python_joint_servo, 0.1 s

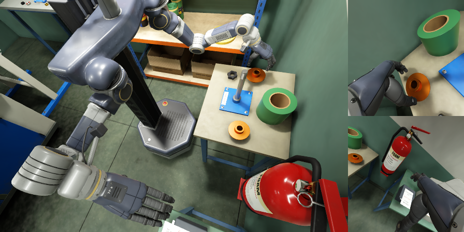R joints 97 86 -38 94 92 -105 -3, 335 -488 366, 0 0 -100, 100 0 0, 96, tips 15 -36 106, 21 130 107, 4 130 108, -13 131 104, -31 125 83. L joints 34 40 -35 91 22 -86 6, 576 249 102, 0 0 -100, -100 5 0, 79, tips 15 1 124, 24 -92 126, 6 -95 125, -10 -40 66, -22 -39 60. Torso joints 471. Base. Camera 497 -450 835, -30 36 -88, 92 35 -17
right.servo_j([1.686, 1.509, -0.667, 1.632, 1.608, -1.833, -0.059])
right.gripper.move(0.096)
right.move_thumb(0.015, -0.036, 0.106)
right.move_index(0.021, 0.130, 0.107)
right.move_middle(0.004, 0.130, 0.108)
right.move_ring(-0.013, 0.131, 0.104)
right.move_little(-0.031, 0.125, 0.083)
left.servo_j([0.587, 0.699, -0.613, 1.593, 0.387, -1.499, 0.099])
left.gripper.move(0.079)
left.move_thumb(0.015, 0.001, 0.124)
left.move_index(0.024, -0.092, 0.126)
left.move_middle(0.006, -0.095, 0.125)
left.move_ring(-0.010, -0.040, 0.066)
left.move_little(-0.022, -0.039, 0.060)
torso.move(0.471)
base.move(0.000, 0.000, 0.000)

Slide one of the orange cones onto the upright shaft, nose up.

right.move_thumb(0.015, -0.036, 0.107)
right.move_index(0.021, 0.129, 0.107)
right.move_middle(0.004, 0.131, 0.108)
right.move_little(-0.031, 0.125, 0.084)
left.servo_j([0.594, 0.644, -0.625, 1.573, 0.360, -1.435, 0.080])
left.gripper.move(0.058)
left.move_thumb(0.015, -0.011, 0.124)
left.move_index(0.024, -0.082, 0.126)
left.move_middle(0.006, -0.083, 0.125)
left.move_little(-0.021, -0.039, 0.060)
base.move(0.000, 0.000, -0.001)
